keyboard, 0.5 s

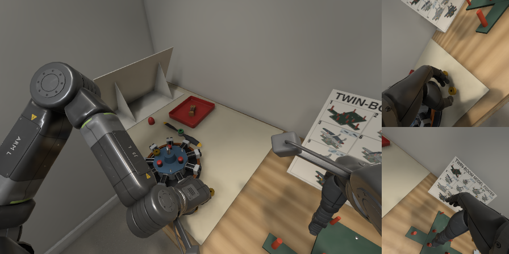R 217 324 136, 0 100 0, 67 0 74, 96, tips 15 -12 123, 21 106 124, 4 106 125, -13 107 122, -28 104 102. L -30 510 214, -14 97 19, -80 0 -60, 33, tips 15 -22 124, 24 -71 126, 7 -70 125, -10 -40 66, -22 -40 59. Base. Camera 1398, -5 68 73, 100 8 0

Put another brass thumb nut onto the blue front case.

L> f15 w1
